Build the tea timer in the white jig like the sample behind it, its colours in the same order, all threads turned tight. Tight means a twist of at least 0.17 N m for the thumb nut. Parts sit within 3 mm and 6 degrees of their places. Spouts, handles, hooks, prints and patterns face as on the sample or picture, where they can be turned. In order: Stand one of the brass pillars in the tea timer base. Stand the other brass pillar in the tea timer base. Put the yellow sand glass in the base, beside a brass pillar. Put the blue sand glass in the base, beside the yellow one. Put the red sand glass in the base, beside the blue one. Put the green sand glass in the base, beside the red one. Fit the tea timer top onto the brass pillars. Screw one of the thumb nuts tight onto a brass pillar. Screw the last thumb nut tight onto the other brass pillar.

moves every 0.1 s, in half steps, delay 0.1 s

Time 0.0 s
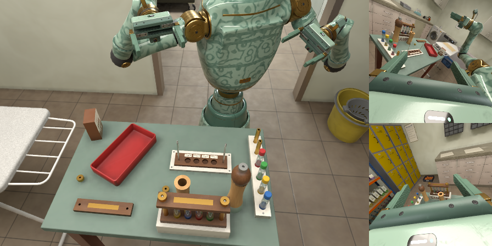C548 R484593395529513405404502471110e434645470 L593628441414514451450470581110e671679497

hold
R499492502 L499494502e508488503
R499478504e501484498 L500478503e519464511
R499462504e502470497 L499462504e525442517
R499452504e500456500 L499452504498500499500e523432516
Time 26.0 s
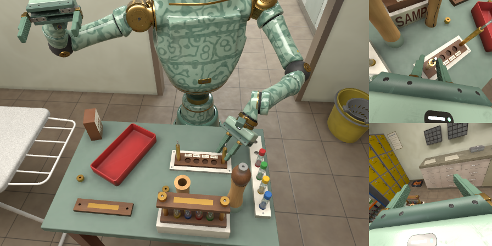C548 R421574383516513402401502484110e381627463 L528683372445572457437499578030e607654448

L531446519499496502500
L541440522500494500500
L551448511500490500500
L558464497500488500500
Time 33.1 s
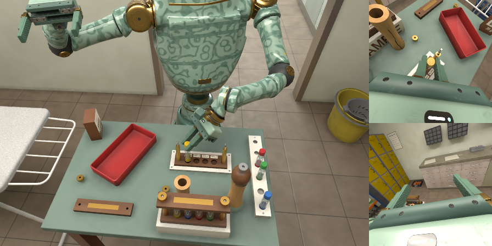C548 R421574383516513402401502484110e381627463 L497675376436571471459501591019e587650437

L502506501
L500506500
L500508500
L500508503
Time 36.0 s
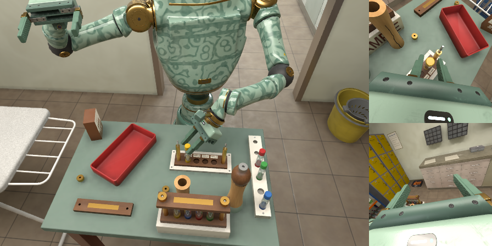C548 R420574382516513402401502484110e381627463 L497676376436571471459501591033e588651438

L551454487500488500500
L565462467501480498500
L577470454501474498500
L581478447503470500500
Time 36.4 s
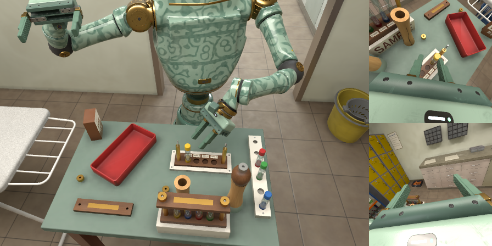C548 R421574383516513402401502484110e381627463 L511666372441572463448501586036e597645437

L578486447504468498500
L574492447502466497500
L574496447501466498500
L574498447501468498500
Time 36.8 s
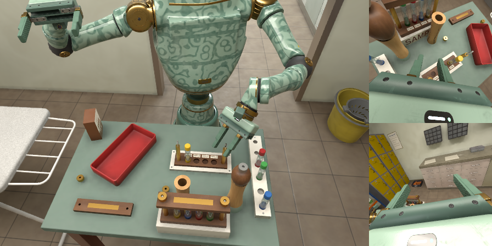C548 R421574383516513402401502484110e381627463 L528663360452573452429500570036e602642438

L577500446502468497500
L578500447502466497500
L577502446501468498500
L575504445501472498500e501478491
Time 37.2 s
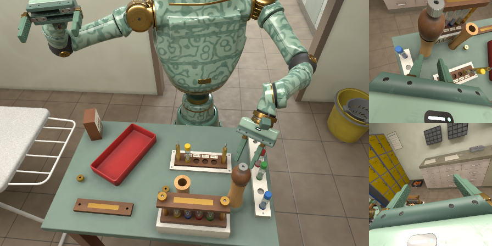C548 R421574383516513402401502484110e381627463 L545664348466575443414500550036e603639437

L568506448501478498500
L551510458501484498500
L532514471500490500500
L514516480
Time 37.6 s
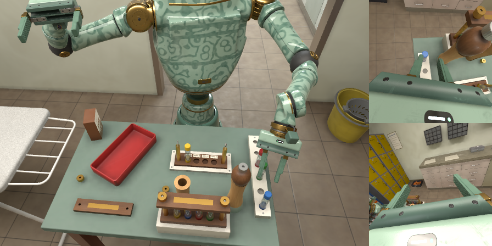C548 R421574382516513402401502484110e381627463 L558666337476576439407499537036e602636435

L501516488500498500500
L498510496
hold
hold
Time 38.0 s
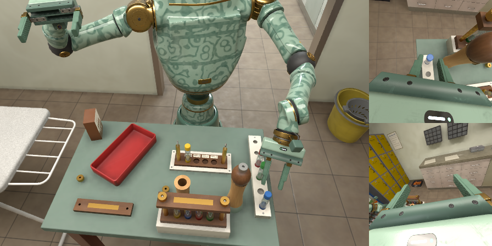C548 R421574382516513402401502484110e381627463 L559668335476576439406499535036e600636434

hold
hold
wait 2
L497512493
L495526487
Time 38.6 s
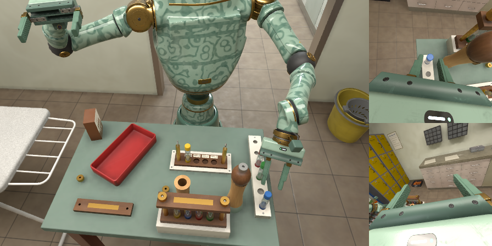C548 R421574383516513402401502484110e381627463 L558669334476576439406499535036e599636434

L491532484
L494532484
L495528487
L495522489
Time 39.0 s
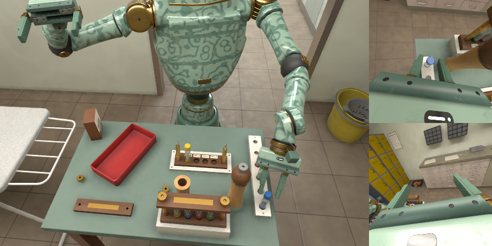C548 R421574383516513402401502484110e381627463 L557677330476576439406499535036e593638433

L499512494
hold
hold
hold
L499500502500500500480
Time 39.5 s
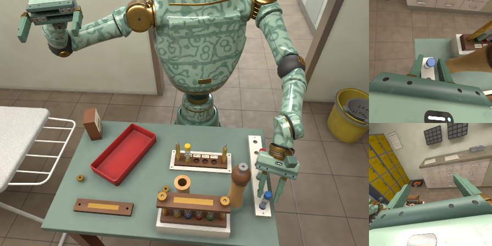C548 R421574383516513402401502484110e381627463 L557678330476576439406499535036e592638432

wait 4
L500498500500500500496
hold
hold
hold
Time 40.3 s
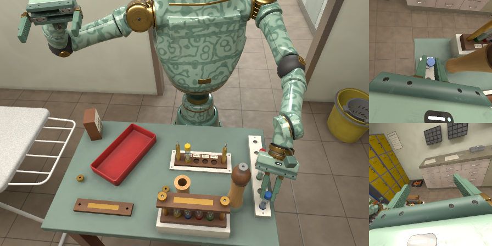C548 R421574383516513402401502484110e381627463 L557678330476576439406499535019e591638432

L502490501
L502480501
L502472501
L498470503
